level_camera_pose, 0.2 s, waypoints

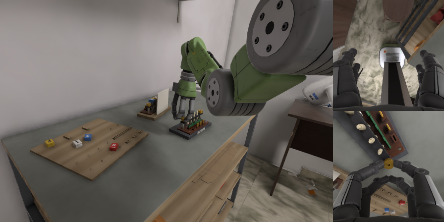R 69 281 642, -12 99 -4, 30 0 -96, 15, tips 19 -15 146, 18 16 146, -18 6 143, -18 -5 142. L -254 166 66, 0 100 0, 16 0 99, 126, tips 18 74 147, 18 -74 147, -18 -74 147, -18 74 147. Base. Camera 357, 2 37 93, 100 -6 0
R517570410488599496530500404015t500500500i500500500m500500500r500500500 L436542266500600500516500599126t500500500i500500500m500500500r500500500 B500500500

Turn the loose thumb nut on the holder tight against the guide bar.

R517570412488599502482500402000t500509497i500484494m500495498r500504498
